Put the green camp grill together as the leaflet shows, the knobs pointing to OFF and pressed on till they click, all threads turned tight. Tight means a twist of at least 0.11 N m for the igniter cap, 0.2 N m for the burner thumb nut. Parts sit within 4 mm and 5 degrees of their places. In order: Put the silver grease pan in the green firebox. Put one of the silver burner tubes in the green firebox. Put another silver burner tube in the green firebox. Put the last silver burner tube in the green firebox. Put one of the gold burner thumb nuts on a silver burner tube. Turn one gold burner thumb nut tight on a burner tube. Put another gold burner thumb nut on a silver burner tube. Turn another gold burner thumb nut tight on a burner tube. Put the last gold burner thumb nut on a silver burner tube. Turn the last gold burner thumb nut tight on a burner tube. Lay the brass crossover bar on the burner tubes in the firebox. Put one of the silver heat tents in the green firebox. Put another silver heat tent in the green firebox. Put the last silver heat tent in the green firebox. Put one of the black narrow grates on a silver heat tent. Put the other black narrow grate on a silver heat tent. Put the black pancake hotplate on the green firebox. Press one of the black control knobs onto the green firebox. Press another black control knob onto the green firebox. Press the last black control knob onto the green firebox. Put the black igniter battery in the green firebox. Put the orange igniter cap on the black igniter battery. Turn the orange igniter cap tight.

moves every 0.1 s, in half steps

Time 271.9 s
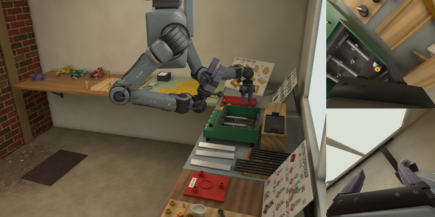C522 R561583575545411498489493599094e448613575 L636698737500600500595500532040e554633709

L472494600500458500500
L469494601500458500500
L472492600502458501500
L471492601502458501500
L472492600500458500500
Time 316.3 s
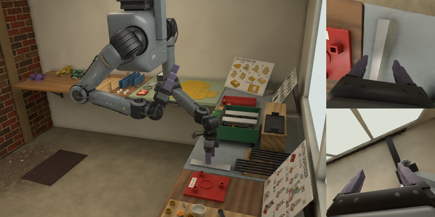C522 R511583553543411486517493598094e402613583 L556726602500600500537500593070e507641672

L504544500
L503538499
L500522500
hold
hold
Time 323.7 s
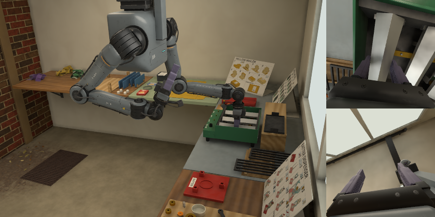C522 R511583553543411486517493598094e402613583 L606711669500600500534500594055e519640677

L502498501499500497500
L503496499
hold
L503498499501500498500
L502502501
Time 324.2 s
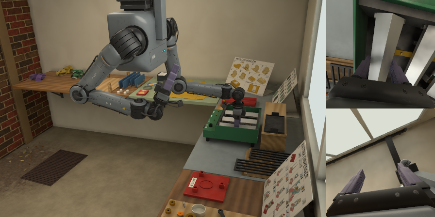C522 R511583553543411486517493598094e402613583 L607711668502600500535500594055e518640677

L502506501
L500508500
L500508500
L500508500
hold
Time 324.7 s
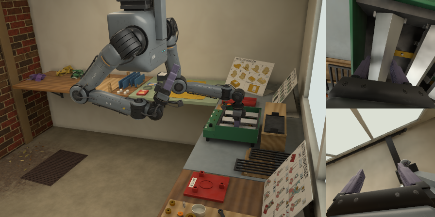C522 R511583553543411486517493598094e402613583 L607713669502600500534499594055e518640678

hold
L500502500498500499500
L500502500498500499511
hold
hold
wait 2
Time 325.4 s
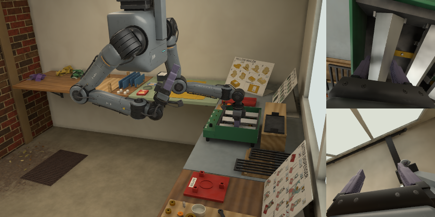C522 R511583553543411486517493598094e402613583 L607713669502600500534500594064e518640678

hold
hold
hold
L500484500
L500468500
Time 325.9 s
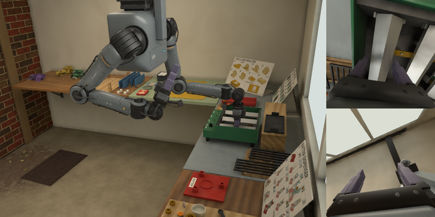C522 R511583553543411486517493598094e402613583 L607710669502600499534500594066e518640677

L500454500
L500448500
L500456500
L500468500
L500484500
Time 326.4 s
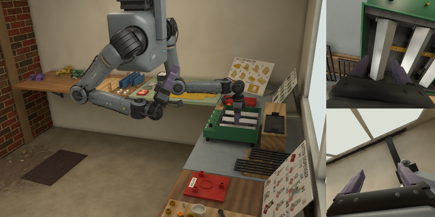C522 R511583553543411486517493598094e402613583 L607699669502600499534500594066e516640674

hold
L500500500
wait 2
B505496503
B513489509
B522481516
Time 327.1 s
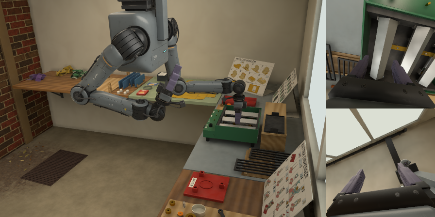C522 R514583549543411487515492599094e404613580 L608699667502600499533500594066e517640671

B531474521
B538468525
B543464529
B547462532
B549460533
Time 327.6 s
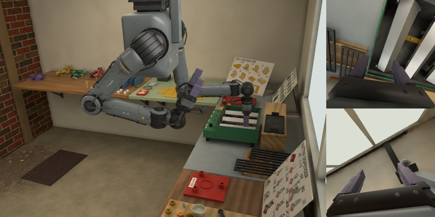C522 R537583529544411492504492600094e423613549 L618699656502600499522500597066e526640652

B548460533
L501500498 B546462531
B542466528
B537470525
B530475521
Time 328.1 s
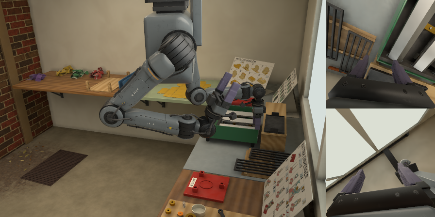C522 R564583511544410497493493599094e449613517 L630699646502600500511500599066e539640631

B521482515
B512490509
hold
hold
hold
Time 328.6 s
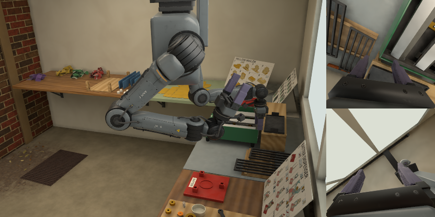C522 R569583508545411498491493599094e456613509 L631699644502600500509500600066e543640626

hold
hold
hold
L501476498
L505456489500502500500
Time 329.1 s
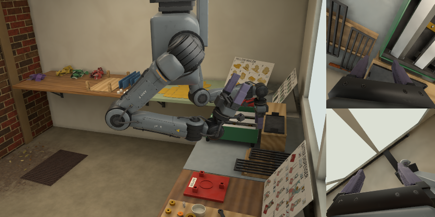C522 R569583508545411498491493599094e456613509 L632696644502600500509500600066e543640625

L520464459500510500500
L535482428501518503500
L543498412501524503500
L544512408499526502500
L542524409499526502500
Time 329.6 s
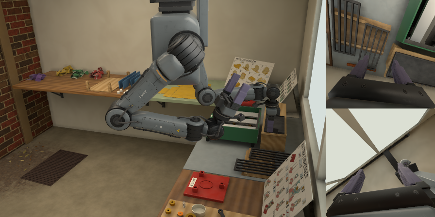C522 R569583508545411498491493599094e456613509 L642694623500600500529500596066e551639623

L539536414500524500500
L532560433500516500500
L523584453500508500500
L510596478
L501596494498502499500
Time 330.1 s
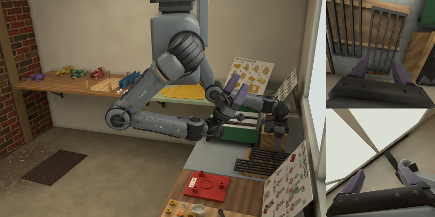C522 R569583508545411498491493599094e456613509 L648715609499600501539500592066e563635624

L499578502
L502554501
L500530500
L498514499
L500506500
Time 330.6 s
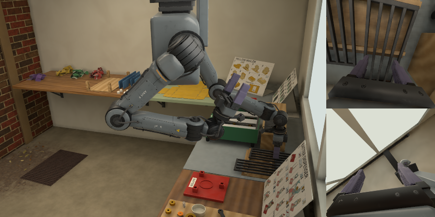C522 R569583508545411498491493599094e456613509 L648726609500600500539500592066e568632625

hold
hold
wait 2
L504512502500498500500
L505526504
L504530502
